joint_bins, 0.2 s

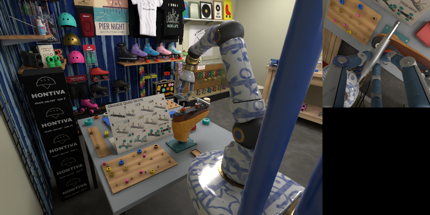R joints 12 26 -10 86 22 76 62, 524 -82 1092, -1 31 -95, 0 -95 -31, 19, tips 0 -20 147, 13 8 146, -15 9 145. Torso joints 570. Base. Camera -185 500 1424, 77 -49 -40, -53 -85 0

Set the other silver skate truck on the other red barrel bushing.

128 130 128 130 129 125 127 7 128 128 128 128 128 128 128 128 128 128 128 128 128
